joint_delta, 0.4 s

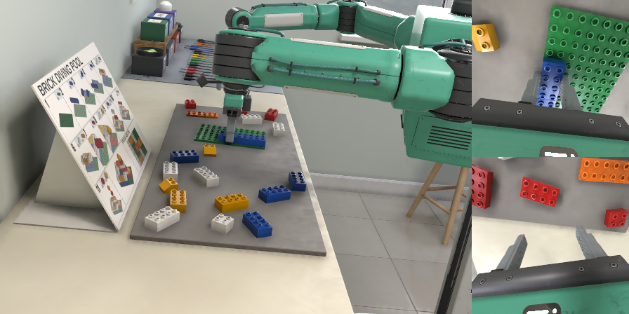R joints 93 54 -98 87 92 -85 -89, 644 -385 88, 0 0 -100, 85 53 0, 78. L joints 90 7 -102 87 -90 78 -90, 560 -76 34, 1 0 -100, 17 -99 0, 30. Torso joints 585. Base. Camera 239 1288 523, 20 -91 -37, -96 -25 10

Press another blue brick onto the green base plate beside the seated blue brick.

R501501500502500500501500 L500501500500500500499516 B500500500
